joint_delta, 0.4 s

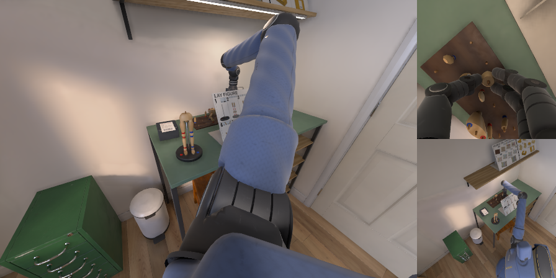R joints 12 123 -54 66 -67 45 -42, 236 -1126 79, 0 0 -100, -14 99 0, 16, tips 0 -19 176, 15 19 178, -15 19 178. Torso joints 521. Base. Head -72 32. Camera 79 -95 459, 26 -80 -54, -95 -31 0

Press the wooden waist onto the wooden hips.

R510538576603476469610485t500516493i500487496m500487495 B500500500
